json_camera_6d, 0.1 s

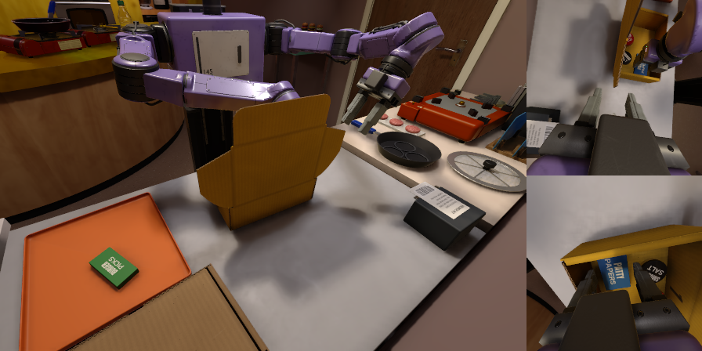R 39 -18 705, -4 79 62, 47 56 -68, 66. L 226 -126 574, -50 80 34, -48 -58 66, 45. Base. Camera 467, 4 -79 -62
{"right": {"position": [0.039, -0.018, 0.705], "rotation": [0.880, -0.268, 0.393, 0.474, 0.557, -0.682], "gripper": 0.066}, "left": {"position": [0.226, -0.126, 0.574], "rotation": [-0.722, -0.160, -0.674, -0.483, -0.580, 0.656], "gripper": 0.045}, "base": [0.000, 0.000, 0.000]}

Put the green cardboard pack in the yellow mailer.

{"right": {"position": [0.034, -0.063, 0.665], "rotation": [0.880, -0.267, 0.394, 0.474, 0.558, -0.681], "gripper": 0.066}, "left": {"position": [0.226, -0.126, 0.574], "rotation": [-0.722, -0.160, -0.673, -0.483, -0.580, 0.656], "gripper": 0.045}, "base": [0.000, 0.000, 0.000]}
